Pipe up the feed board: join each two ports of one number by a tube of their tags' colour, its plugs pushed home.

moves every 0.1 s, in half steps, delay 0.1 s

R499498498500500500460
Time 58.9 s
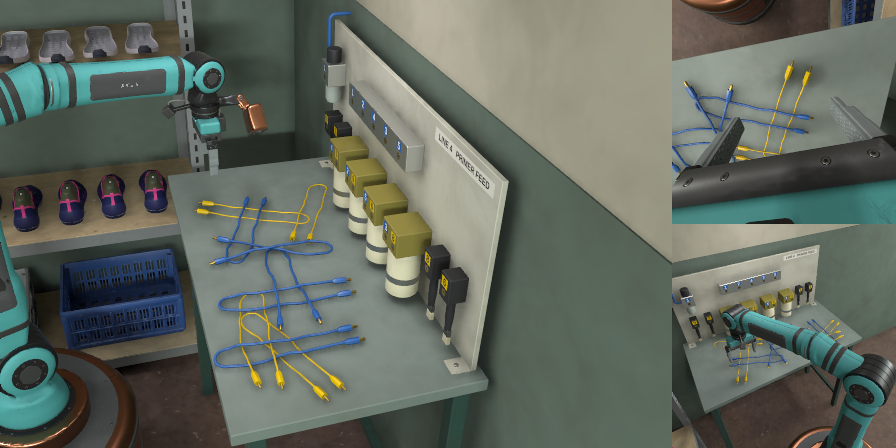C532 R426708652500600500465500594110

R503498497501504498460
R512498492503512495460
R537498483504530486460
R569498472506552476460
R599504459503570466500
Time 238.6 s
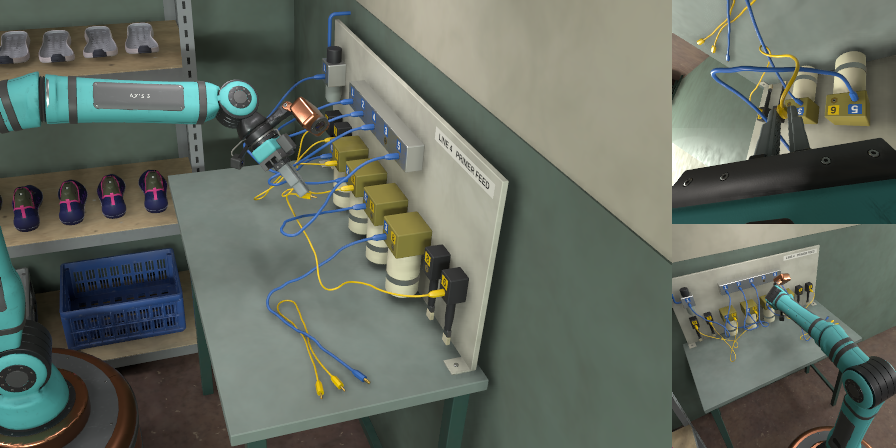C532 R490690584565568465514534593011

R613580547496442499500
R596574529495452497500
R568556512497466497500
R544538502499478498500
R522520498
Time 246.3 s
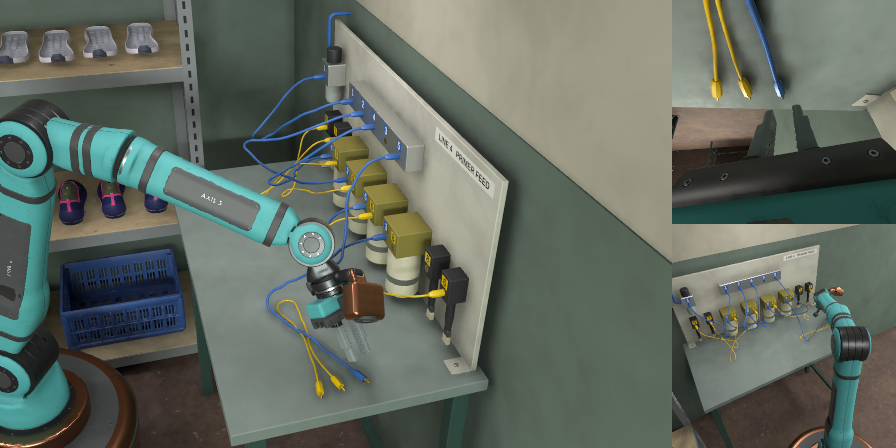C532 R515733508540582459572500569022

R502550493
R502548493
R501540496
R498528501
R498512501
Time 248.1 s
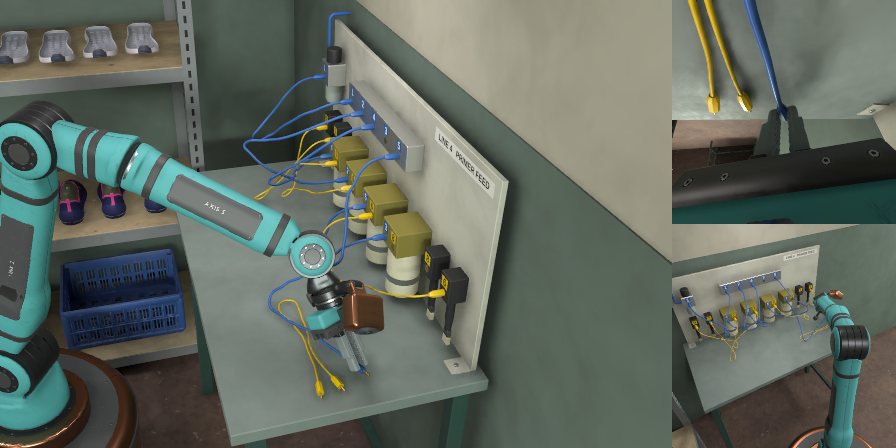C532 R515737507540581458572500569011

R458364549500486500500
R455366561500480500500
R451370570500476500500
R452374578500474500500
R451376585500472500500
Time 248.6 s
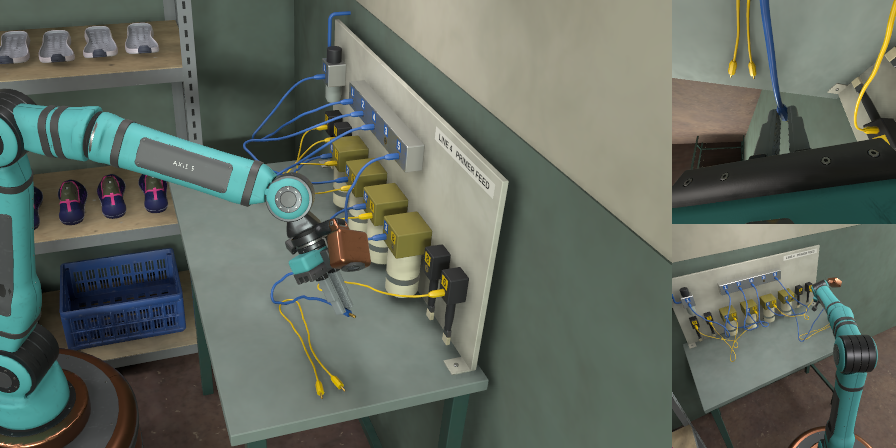C532 R507710518545581463564500577011

R454382592502470501500
R455388598502468501500
R459392605502466499500
R464398614500464500500
R468406621500462500500
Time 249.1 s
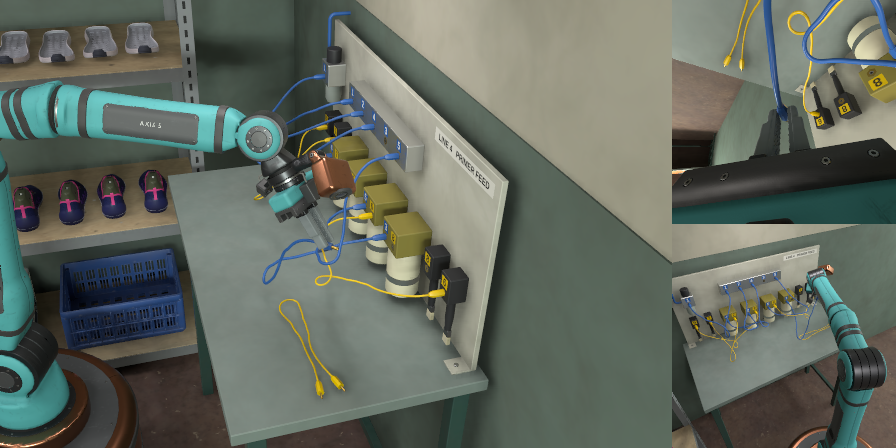C532 R498687538552581474545500589011

R476412627500460500500
R485422635502458501500
R497430642502456501500
R509442647502454501500
R522454650502454501500
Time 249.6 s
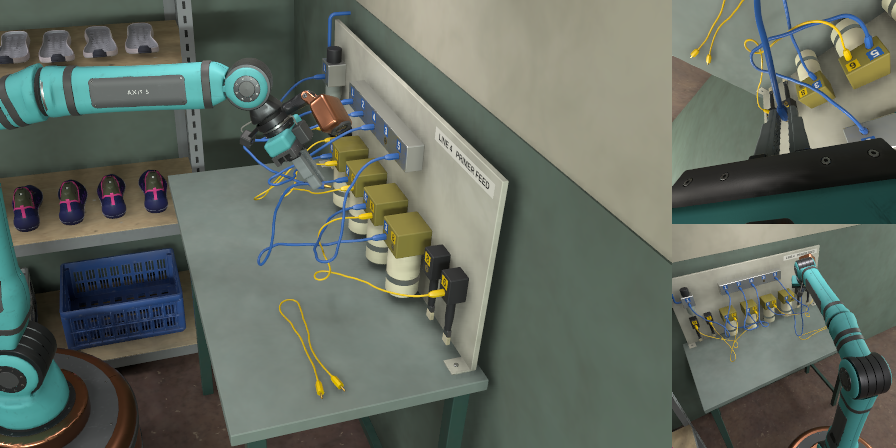C532 R495670565556582489518501598011

R538470649502452499500
R556484644502452499500
R574500635502454499500
R588510620502458501500
R593516594502466501500
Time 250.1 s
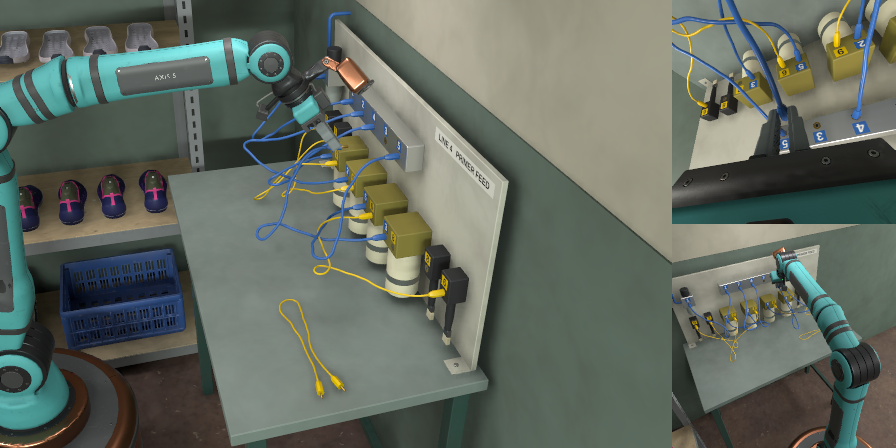C532 R505665595556582509484501599011

R590518568502476499500
R573512537502486499500
R551508519
R527502507
R511500501
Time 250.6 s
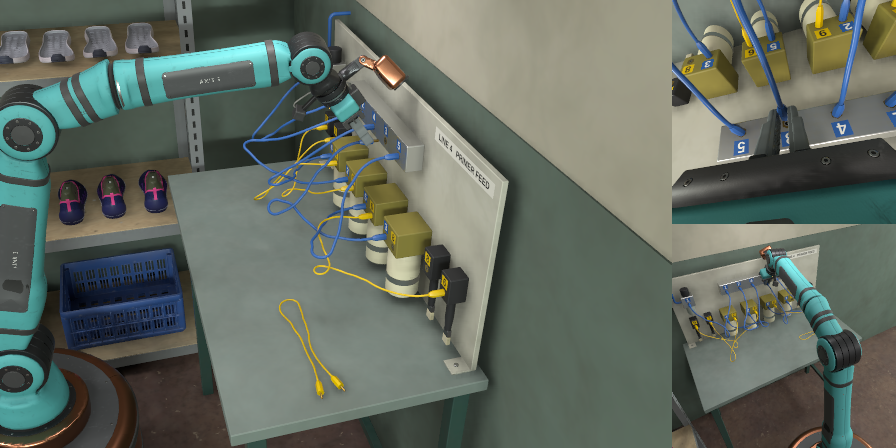C532 R521668606554582517470500595011

hold
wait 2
R505498503
R512498505
R518498505
R521498507499500498500
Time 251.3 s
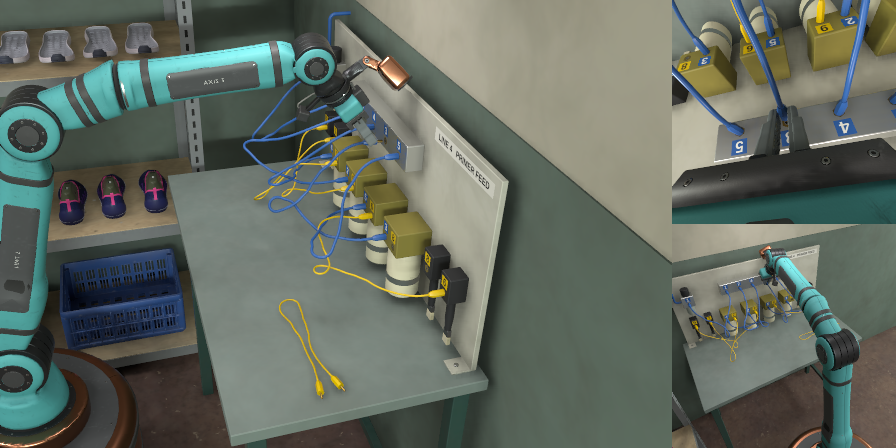C532 R523669607554582517470499596011

R521498507
R524500510501500496500
R528502511502500493500
R527502509
R526502509
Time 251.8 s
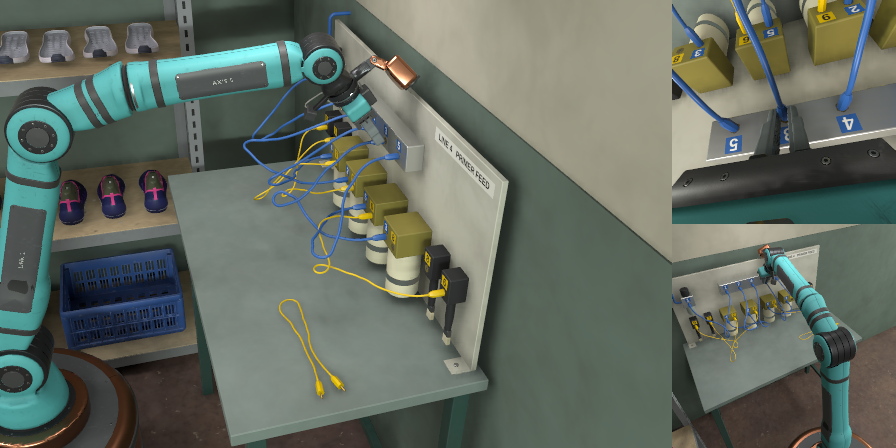C532 R526669607554582517470500596011

hold
hold
R516502506
R507498502501500496500
R498496501500500500500
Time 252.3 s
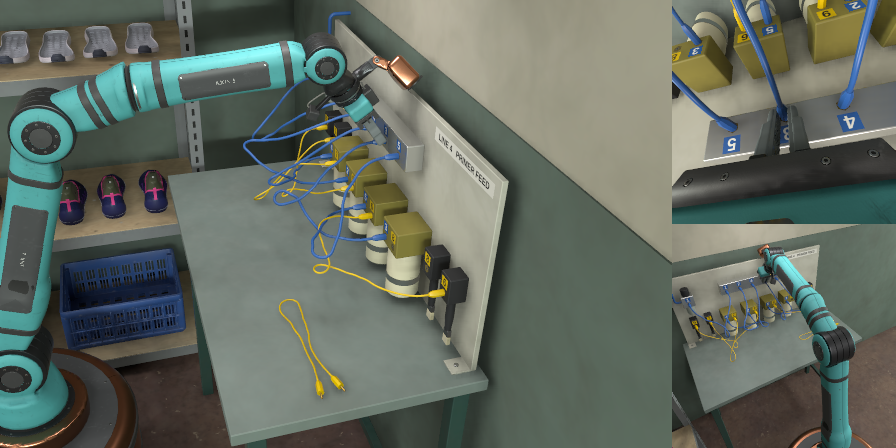C532 R527669608554582517470500596011

R496496499
hold
R496496501499500498500
hold
hold
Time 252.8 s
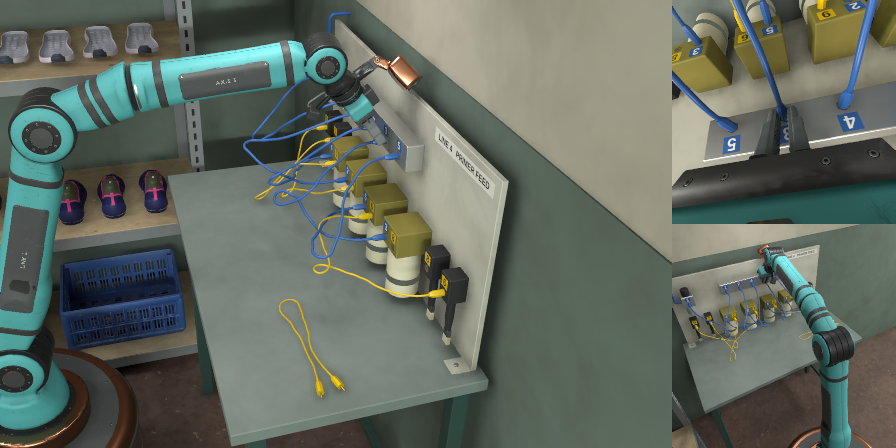C532 R527669608554583517471500596011

hold
R498496501500500500511
hold
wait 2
R496488499
R491472498
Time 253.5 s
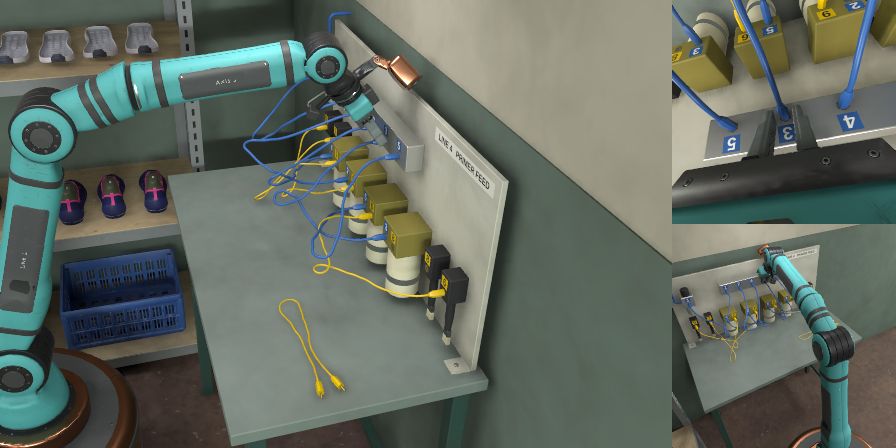C532 R527669608554583517471500596022

R485442492
R477408484
R471390465
R469392442
R471426413500502500500
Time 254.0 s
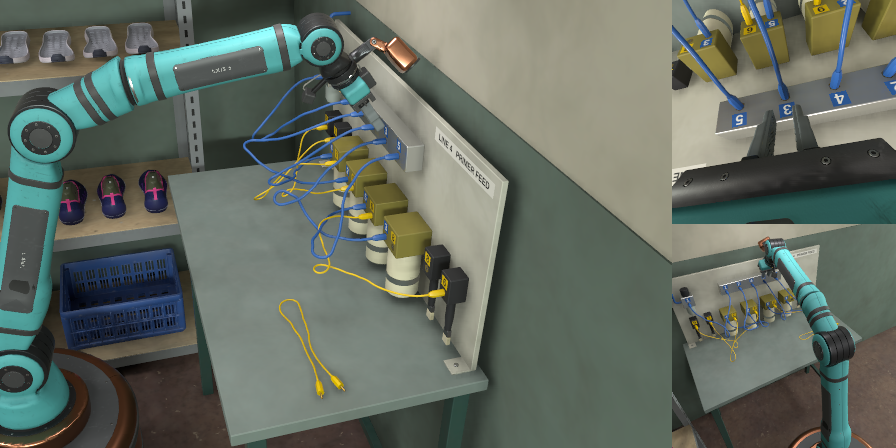C532 R524657605554583517471500596022

R476474388500506500500
R480524373500516500500
R485560367500526500500
R486584371499534498500
R487594373498540499500
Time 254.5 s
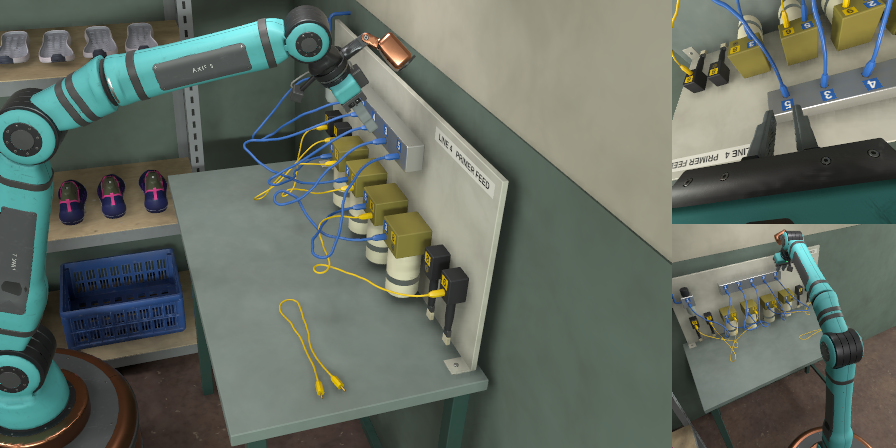C532 R520652583555583513477499597022

R486602377498542499500
R484604380498544501500
R483608382498544501500
R481608383498546501500
R479608383498546501500
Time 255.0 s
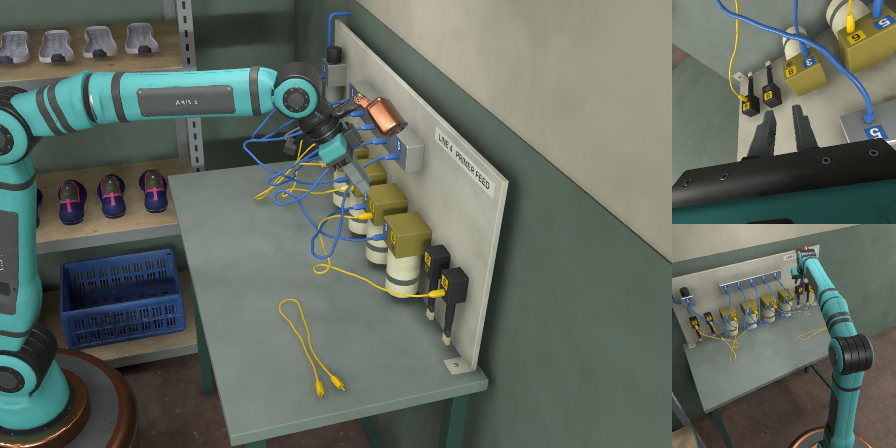C532 R517673558557582497506499600022

R478610386500548500500
R478612386500548500500
R476612388498550501500
R474612387498552501500
R471612390498552501500
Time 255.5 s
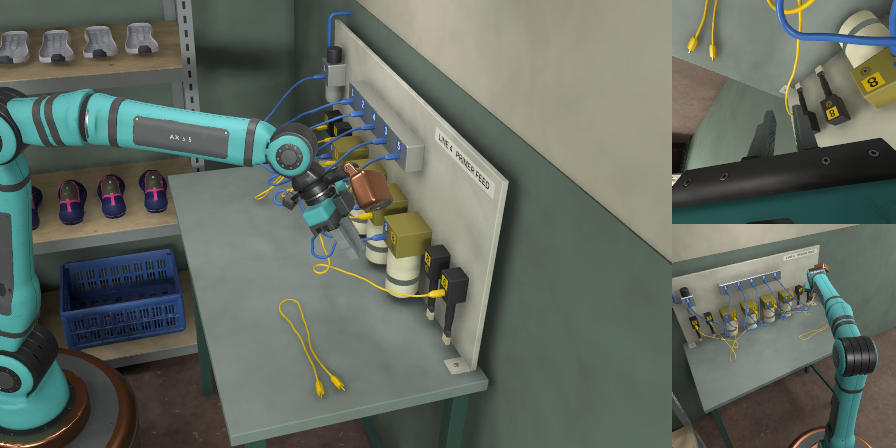C532 R513696533552583479539499592022

R469612390498554499500
R468614395498556499500
R469610405498554501500
R471602421498550501500
R478582444498542501500
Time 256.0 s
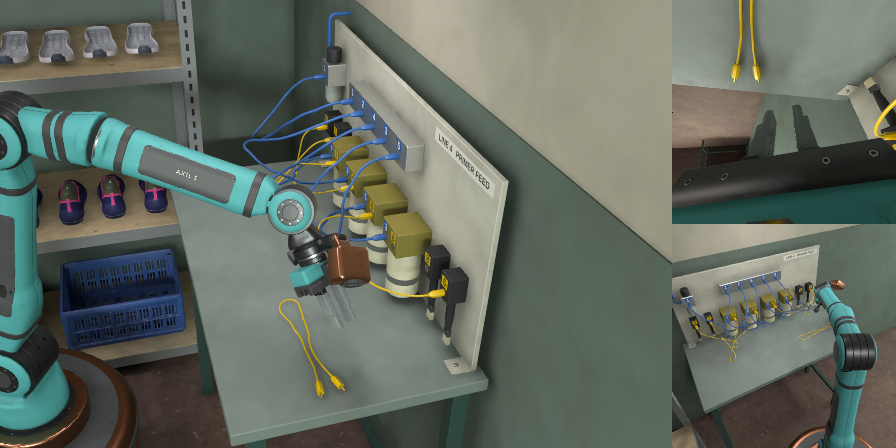C532 R507720511541582460571499571022

R486558466498530501500
R492534486498518501500
hold
R496504501500504500500
hold
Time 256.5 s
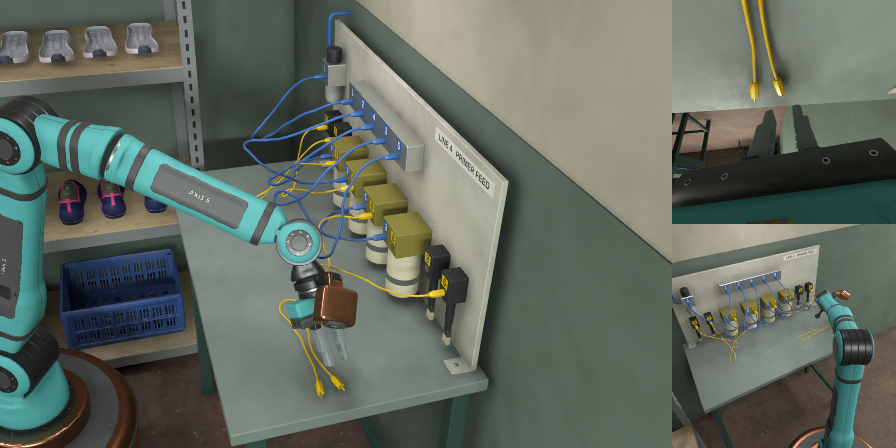C532 R505732503531582452584500555022

hold
hold
R499516498
R501536496498500499500
R502552493
R502552493
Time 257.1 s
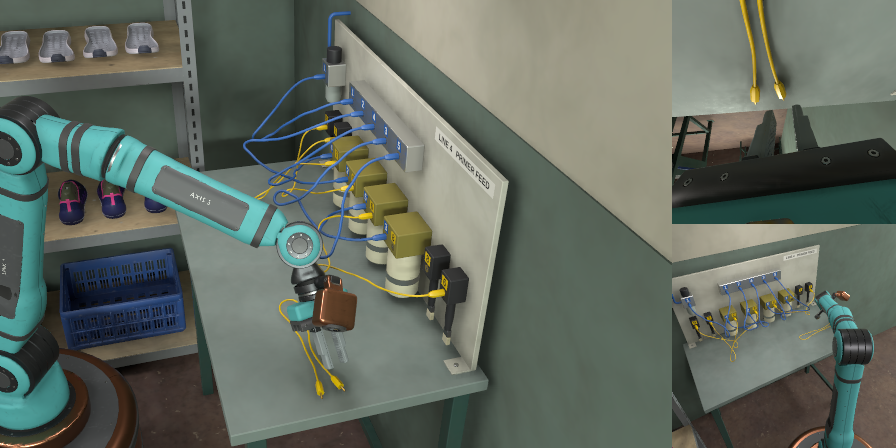C532 R505735503531582452584500554022

R499540496
R499526498
hold
hold
R497498503
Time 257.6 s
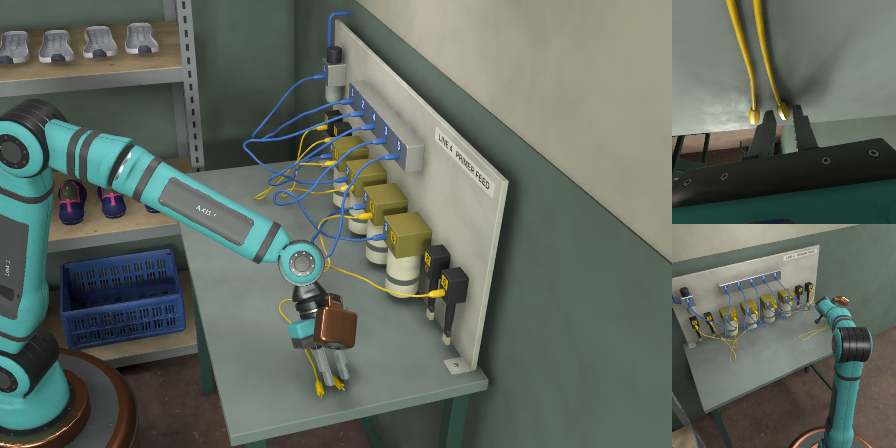C532 R505743502531582451584500554022

R497498503500500500478
hold
hold
hold
hold
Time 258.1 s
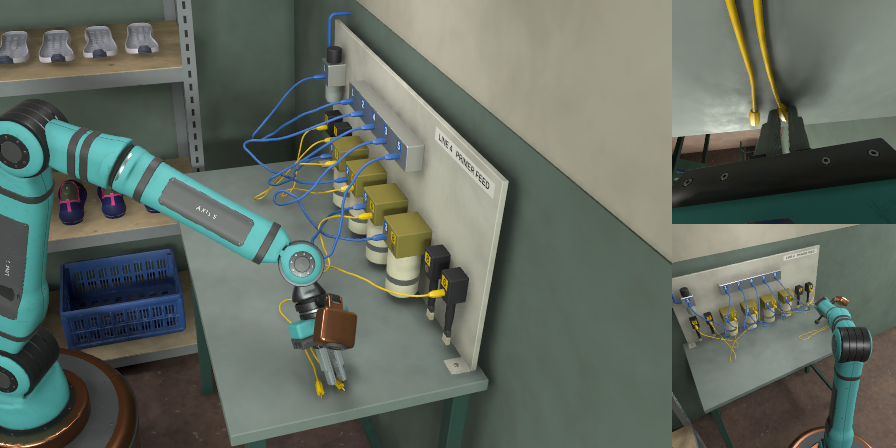C532 R505744502531582451584500554011

hold
R499480502
R499458504502498499500
R502420514503488495500
R504388528508474491500
R509364547511458487500
R512356563516446483500
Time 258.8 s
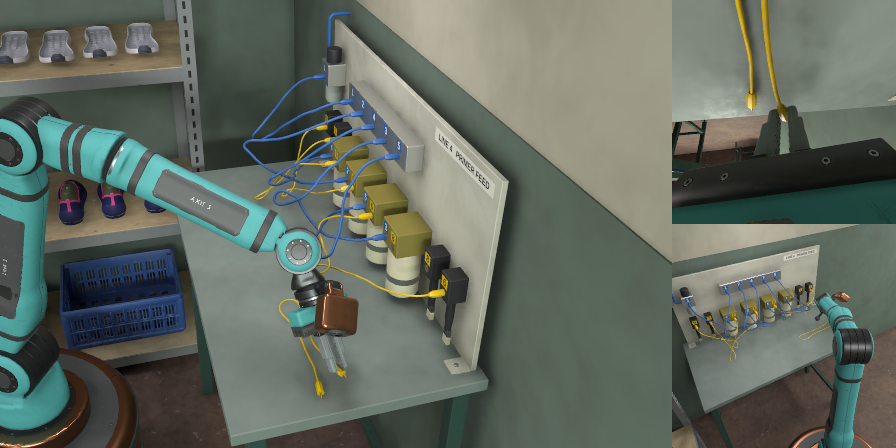C532 R506734504535582454581498558011

R516364577520438482500
R518376584524434481500
R520392592526432482500
R521410596527432486500
R522428600528432488500
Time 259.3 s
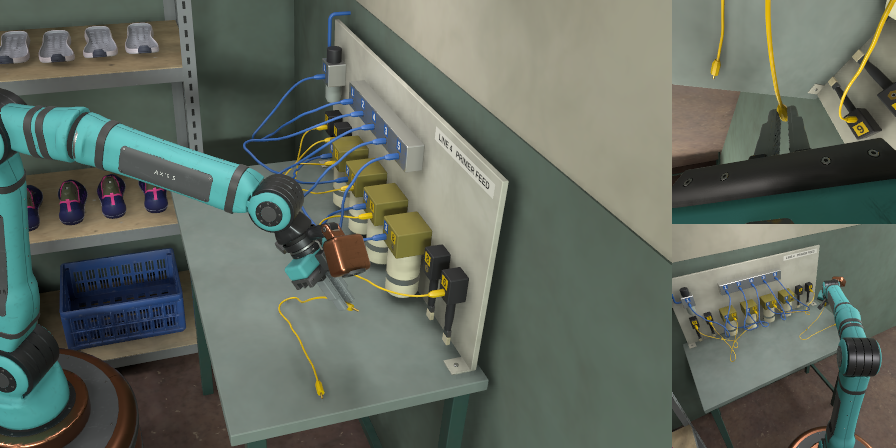C532 R509708519557581485549481585011

R523448602529430492500
R526468605531430493500
R529486608532430497500
R535512615532432501500
R539532616530436504500
